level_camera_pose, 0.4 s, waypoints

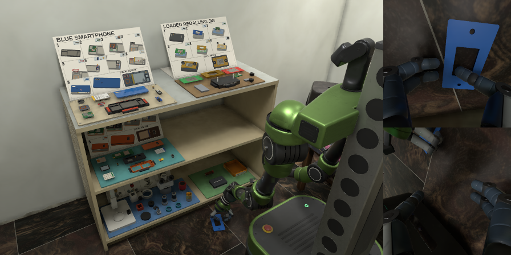R 349 1262 1234, -46 79 -40, 33 58 74, 81, tips 0 -49 146, 12 49 147, -12 49 147. L 169 1359 1203, 0 100 0, -99 0 -16, 24, tips 0 21 129, 12 -20 130, -12 -20 130. Base. Camera 1365, 0 52 86, 100 0 0
R587815558454579460533558574081t500500500i500500500m500500500 L542840551500600500401500484024t500500500i500500500m500500500 B500500500

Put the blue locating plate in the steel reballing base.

L542842551500600500401500484024
